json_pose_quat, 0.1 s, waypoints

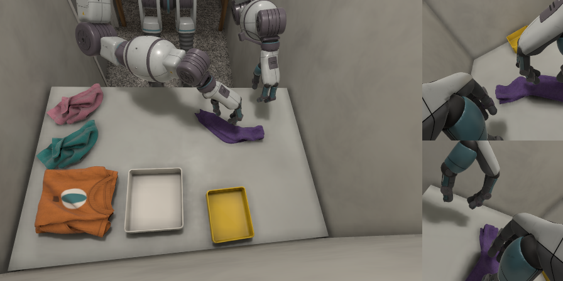R 587 174 84, 5 9 -99, 47 87 10, 34, tips 21 31 153, 30 85 155, 6 85 155. L 510 320 113, 0 0 -100, -98 -21 0, 42, tips 21 -27 153, 30 -89 155, 6 -89 155. Base. Camera 1018 -44 822, -40 18 -90, 15 98 13
{"right": {"position": [0.587, 0.174, 0.084], "rotation": [0.015, 0.246, 0.968, 0.049], "gripper": 0.034, "thumb": [0.021, 0.031, 0.153], "index": [0.030, 0.085, 0.155], "middle": [0.006, 0.085, 0.155]}, "left": {"position": [0.510, 0.320, 0.113], "rotation": [0.000, 0.777, -0.630, -0.001], "gripper": 0.042, "thumb": [0.021, -0.027, 0.153], "index": [0.030, -0.089, 0.155], "middle": [0.006, -0.089, 0.155]}, "base": [0.000, 0.000, 0.000]}

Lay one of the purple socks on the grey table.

{"right": {"position": [0.582, 0.166, 0.081], "thumb": [0.021, 0.031, 0.154], "index": [0.029, 0.085, 0.155], "middle": [0.006, 0.084, 0.154]}, "left": {"position": [0.511, 0.319, 0.114], "rotation": [0.000, 0.773, -0.635, -0.001], "middle": [0.006, -0.089, 0.154]}}
